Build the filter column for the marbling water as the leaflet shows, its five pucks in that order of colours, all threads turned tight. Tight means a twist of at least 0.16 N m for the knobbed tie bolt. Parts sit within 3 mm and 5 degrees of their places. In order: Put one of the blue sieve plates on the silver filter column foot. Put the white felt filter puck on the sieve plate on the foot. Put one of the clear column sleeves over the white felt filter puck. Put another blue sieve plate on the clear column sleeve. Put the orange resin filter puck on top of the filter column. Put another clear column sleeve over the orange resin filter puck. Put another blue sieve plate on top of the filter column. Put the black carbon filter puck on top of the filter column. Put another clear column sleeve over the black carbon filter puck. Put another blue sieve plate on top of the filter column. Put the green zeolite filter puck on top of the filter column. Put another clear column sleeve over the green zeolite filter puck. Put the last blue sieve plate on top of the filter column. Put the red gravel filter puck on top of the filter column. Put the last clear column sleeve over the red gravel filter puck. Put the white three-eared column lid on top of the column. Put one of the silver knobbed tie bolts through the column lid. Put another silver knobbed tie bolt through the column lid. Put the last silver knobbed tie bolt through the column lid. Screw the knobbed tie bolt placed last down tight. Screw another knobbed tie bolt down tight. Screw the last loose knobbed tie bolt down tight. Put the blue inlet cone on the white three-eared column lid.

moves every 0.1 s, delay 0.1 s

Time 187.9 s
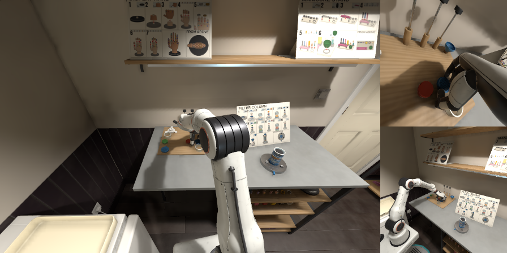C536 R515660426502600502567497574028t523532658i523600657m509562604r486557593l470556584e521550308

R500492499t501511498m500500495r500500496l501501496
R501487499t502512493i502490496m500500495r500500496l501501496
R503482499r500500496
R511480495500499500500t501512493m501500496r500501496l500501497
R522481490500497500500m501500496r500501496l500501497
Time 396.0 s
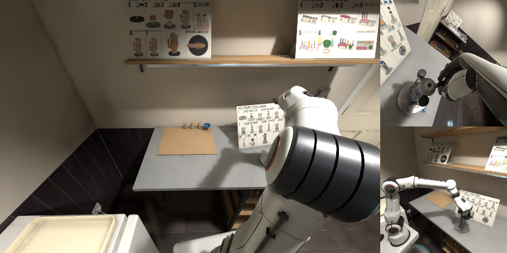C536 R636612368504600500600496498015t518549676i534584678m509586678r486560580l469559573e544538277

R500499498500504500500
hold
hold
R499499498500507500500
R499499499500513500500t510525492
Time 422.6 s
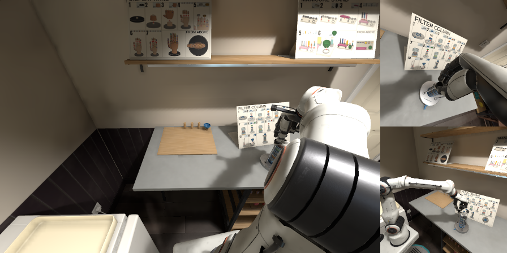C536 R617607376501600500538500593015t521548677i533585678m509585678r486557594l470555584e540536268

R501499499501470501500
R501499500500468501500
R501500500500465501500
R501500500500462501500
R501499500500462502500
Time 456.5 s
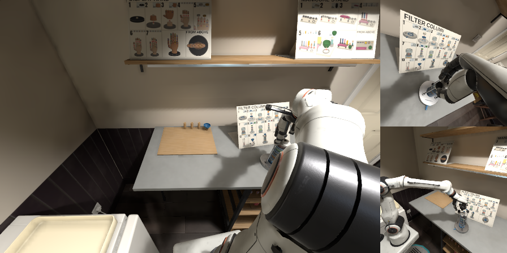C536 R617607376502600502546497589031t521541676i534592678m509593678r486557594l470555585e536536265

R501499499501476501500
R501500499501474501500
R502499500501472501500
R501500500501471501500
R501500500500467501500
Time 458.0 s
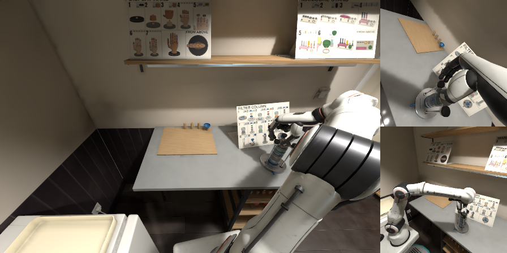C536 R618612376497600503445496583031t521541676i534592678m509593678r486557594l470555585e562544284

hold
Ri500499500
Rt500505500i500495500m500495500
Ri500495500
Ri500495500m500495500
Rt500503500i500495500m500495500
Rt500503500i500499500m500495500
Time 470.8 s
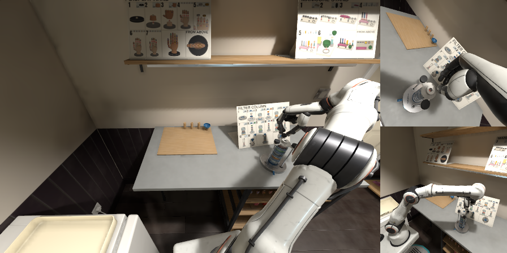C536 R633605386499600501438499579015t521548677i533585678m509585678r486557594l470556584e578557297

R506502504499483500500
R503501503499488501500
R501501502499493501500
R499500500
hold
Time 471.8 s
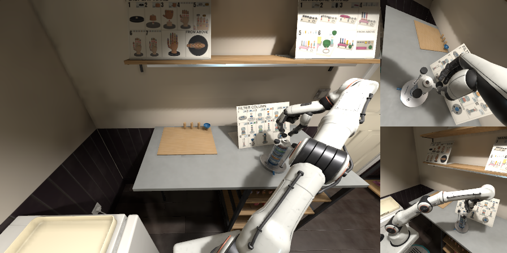C536 R635609387499600500425499566016t521548677i533585678m509585678r486557594l470556584e587569305

R499503498501520499500
R499500497501526499500t500502499
R499498497501532499500i500498500
R499498498501536499500t501503499
R498498498502538498500
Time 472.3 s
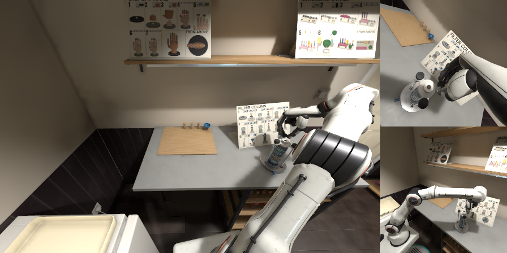C536 R634610387498600499467500595019t521546677i534586678m509587678r486557594l470556584e572551292

R498498498502538498500t501504499m500497499
R498497498501536498500i500498499
R498497498501534498500m500496499
R498497499501532498500t501504499i499497499
R498497499501530498500
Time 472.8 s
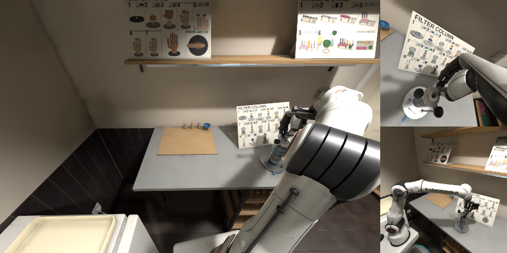C536 R634610387498600501532500595019t521547677i534586678m509587679r486557594l470556584e555541282

R498497499501528498500t501504499m500495498
R498497499500527498500t501505499i499496499
R498497499499527498500m500494497
R498497500500526499500
R498497500500527499500
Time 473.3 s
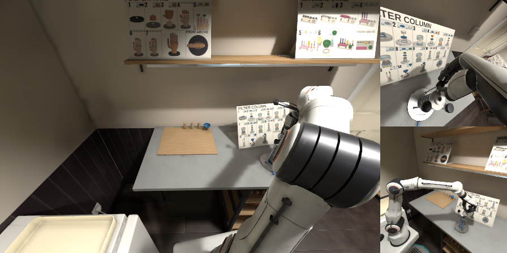C536 R634610387499600501575500567018t521547677i534586678m509587678r486557594l470556584e548539280

R498497500499530499500t501505499m500494497
R498497500499533499500i499495499m500493497
R498497500499536498500
R498497500499539499500t501506499m499493497
R499497501499541499500t501506499
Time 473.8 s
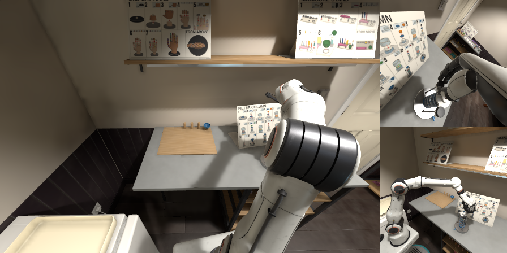C536 R634610388500600501600500501018t521547677i534586679m509586678r486557594l470556584e549542289

R499497501499540499500m499492497
R499497501499538500500i499495498
R499498501499537500500
R499498501498533500500t501508498i499495498
R499498500498527501500
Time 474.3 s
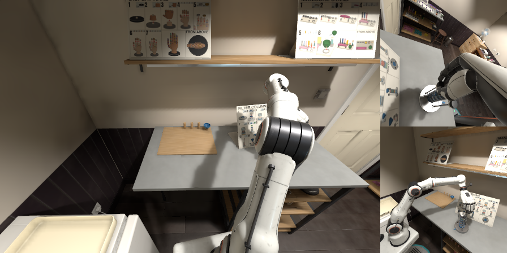C536 R634610388502600500582499442018t521546677i534585678m509585678r486557594l470556584e557554310

R500498500499524501500
R500498500500523501500t502509498
R499494500500515501500
R499490500m500495498
R498490498499493500500i500501500
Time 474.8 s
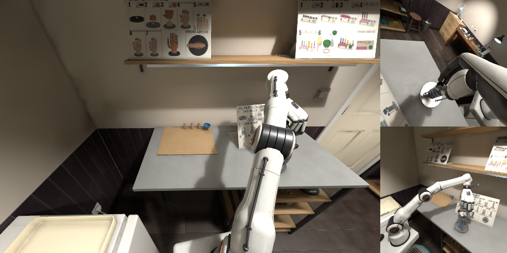C536 R634608388501600500560499420007t522554676i533581677m509583677r486557594l470556584e564568322

R498495498499484500500t499496500i501504501m500497498
R498497498500480500500t499494501m500504501
R499498499501479500500t499494501m500505502
R498498499501475500500i500501501m500504502
R498498498501470500500
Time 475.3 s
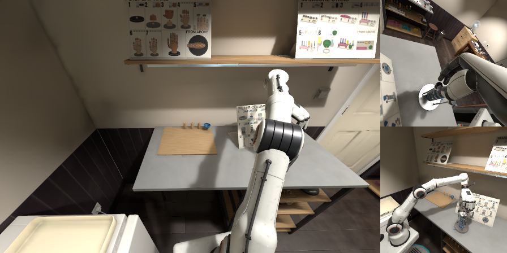C536 R634607388500600498585499447015t522549676i534585678m509584677r486557594l470556584e558554310

R498497497502465500500
R498497497502461500500
R498497498502460499500
R499497498502460499500
R499498497502461500500
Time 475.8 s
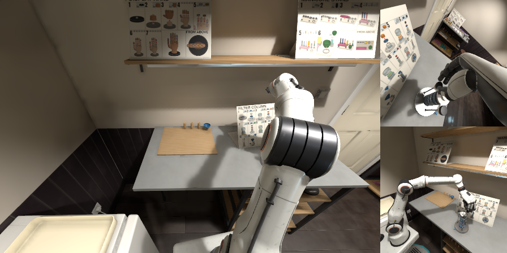C536 R634607388500600498599500516015t521548676i534585678m509585678r486557594l470556584e550542289

R500498497502464500500
R500498497503467500500
R501498498502469500500
R501497498502472500500
R501498498502473500500
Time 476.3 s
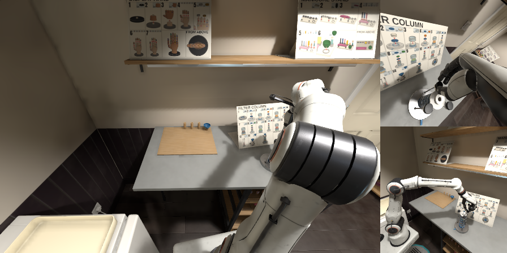C536 R634607387501600499567500574015t521548676i534585678m509585678r486557594l470556584e549539280

R501498498502472500500
R501498499502473501500
R501499499501472501500
R501499499501471501500
R501499499501470501500
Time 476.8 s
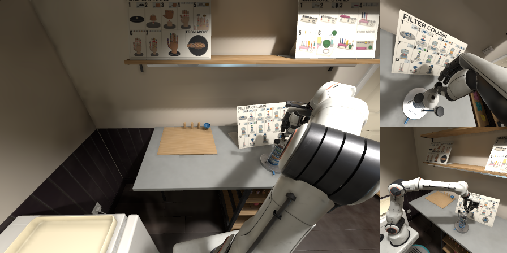C536 R634607387501600500525500597015t521548676i534585678m509585678r486557594l470556584e556541282

R501499499501467501500
R501499499500464501500
R501499499500462502500
R501499499500461502500
R500500500499464502500
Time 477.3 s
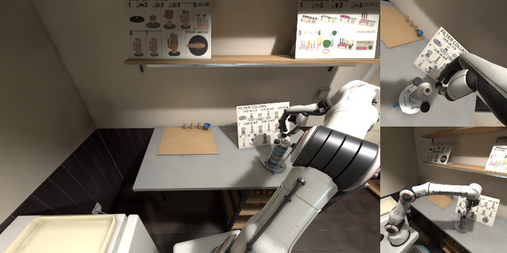C536 R635606387501600502452499588015t521548676i534585678m509585678r486557594l470556584e573552293

R500500500499470502500
R499500500499474502500
R499500499499480501500
R499500499499489501500
R498499499
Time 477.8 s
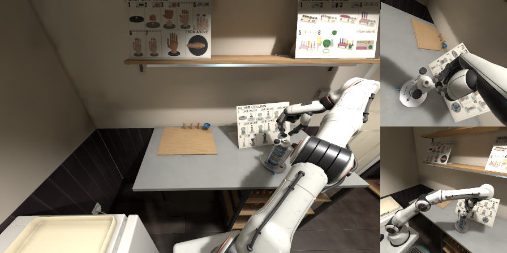C536 R635607387500600502425499566015t521548676i534585678m509585678r486557594l470556584e586568305

R498499499499499501500
hold
hold
hold
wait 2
R499499498
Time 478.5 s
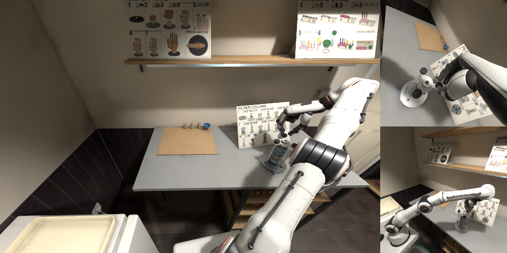C536 R635607387499600501424499565015t521548676i534585678m509585678r486557594l470556584e587570306

hold
hold
hold
R499505499
R498511499500502500500
R498509499500511500500
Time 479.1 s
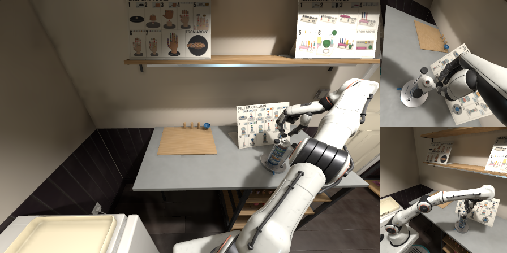C536 R634608388499600501426498567014t521548676i534585678m508582675r486557594l470556584e586568305

R500507498500521500500m501503502
R501506497500526499500m501504504
R501506497500531499500m501505504
R500506497500536499500
R500506497500538499500m500506505
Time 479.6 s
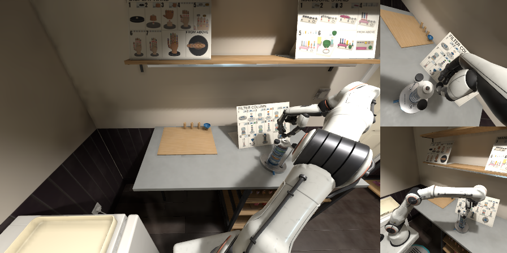C536 R634608388499600501467498594015t521548676i534585678m509583676r486557594l470556584e571550292

R499506497500539499500
R499507497500536499500m500506505
R499507498499533499500
R499508498499532499500
R499508499499529499500
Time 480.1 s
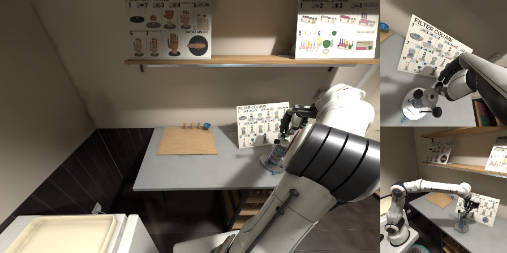C536 R634608388499600502532498595015t521548676i534585678m509584678r486557594l470556584e555541282

R498508499499527499500m500506504
R498508499498527500500
R498508499498527500500
R499508500498527500500m500506503
R499508500499527500500
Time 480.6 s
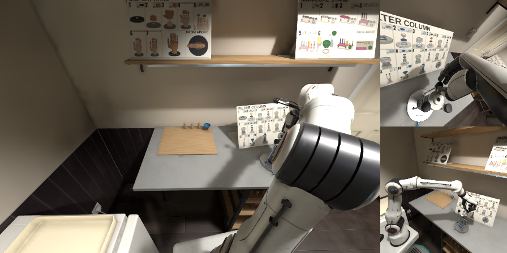C536 R634608388501600502575498567016t521548676i534585678m509585678r486557594l470556584e548539280

R499508500499530501500
R499508499498533501500
R499508500498536501500
R499508500498538501500
R500508500498540501500
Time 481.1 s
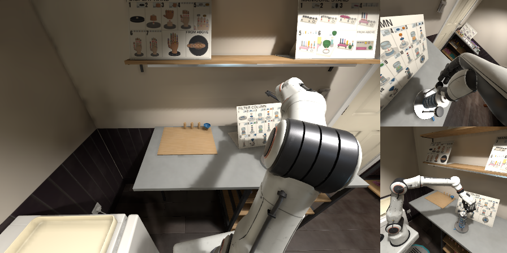C536 R634608388502600502600498502016t521548676i534585678m509585678r486557594l470556584e549541288

R500508501498541501500
R500507500498539501500
R500507500498537502500m501507504
R500507500498534502500
R501504500499528501500m500499499
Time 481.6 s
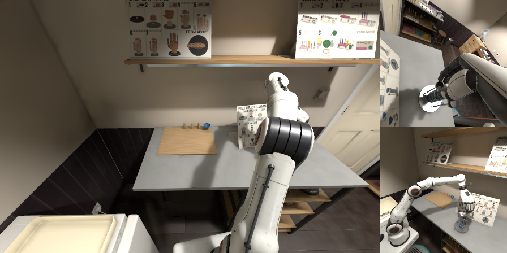C536 R634609388502600500582498443019t521548676i534585678m510591682r486557594l470556584e557554310

R500501499499525501500m499495497
R500500498499523501500m499495497
R500496499499515501500
R499490499500504501500
R499490498499493501500
